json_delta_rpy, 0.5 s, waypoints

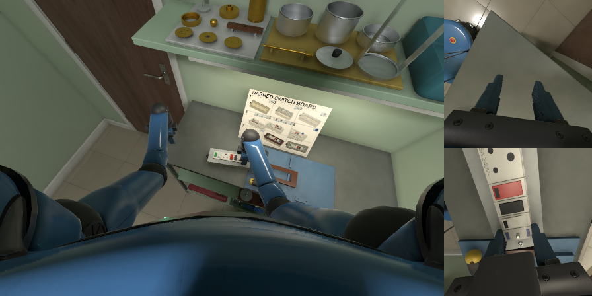R 482 -114 899, 0 0 -100, 99 -15 0, 44. L 585 288 942, 0 0 -100, 99 15 0, 50. Base. Camera 94 2 1752, 47 1 -88, 2 -100 0

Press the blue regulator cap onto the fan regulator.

{"right": {"position": {"x": -0.7, "y": -1.1, "z": 9.8}, "rotation": {"roll": -0.1, "pitch": 0.1, "yaw": 0.0}, "grip": 0.58}, "left": {"position": {"x": 0.1, "y": 0.0, "z": -0.3}}, "base": {"forward": 0.0, "left": 0.1, "turn_left": 0.0}}
